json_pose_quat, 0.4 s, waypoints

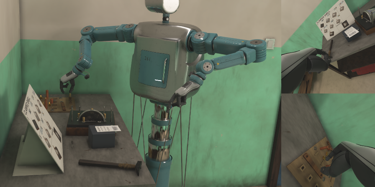R 345 -470 962, -22 -28 -93, 83 -56 -3, 14, tips 15 26 124, 15 67 125, 7 44 74. L 379 359 1052, 0 0 -100, -95 30 0, 0, tips 33 -78 95, 29 -110 121, 5 -40 64. Base. Camera 1724 1170 1535, -76 -59 -26, -63 78 6
{"right": {"position": [0.345, -0.470, 0.962], "rotation": [0.072, 0.867, 0.465, -0.165], "gripper": 0.014, "thumb": [0.015, 0.026, 0.124], "index": [0.015, 0.067, 0.125], "middle": [0.007, 0.044, 0.074]}, "left": {"position": [0.379, 0.359, 1.052], "rotation": [0.000, 0.591, -0.807, 0.001], "gripper": 0.000, "thumb": [0.033, -0.078, 0.095], "index": [0.029, -0.110, 0.121], "middle": [0.005, -0.040, 0.064]}, "base": [0.000, 0.000, 0.000]}

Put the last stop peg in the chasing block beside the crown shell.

{"right": {"position": [0.240, -0.571, 0.939], "rotation": [0.090, 0.875, 0.438, -0.188], "middle": [0.006, 0.044, 0.074]}}
